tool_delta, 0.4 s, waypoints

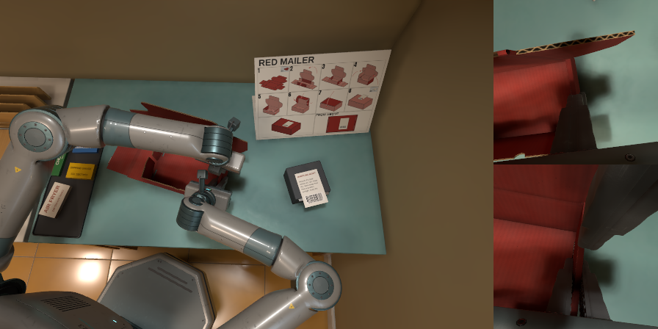R -85 918 283, 20 79 58, 96 -3 -29, 9. L -77 839 296, -3 99 13, 94 7 -32, 0. Base. Camera 1759, 0 94 35, 100 0 0

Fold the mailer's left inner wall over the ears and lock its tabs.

R498501503498500499498 L498501516499501500501 B500500500
